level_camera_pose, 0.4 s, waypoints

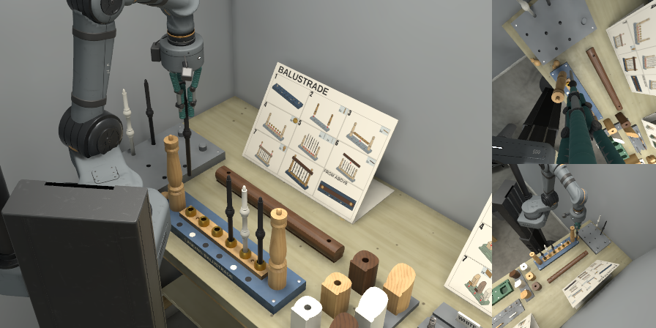R -160 913 1351, -2 100 0, 59 1 81, 10. Base. Camera 2083, -1 63 78, 100 1 0
R460728588498600500559501581010 B500500500

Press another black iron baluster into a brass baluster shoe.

R477733553499600499559501581000
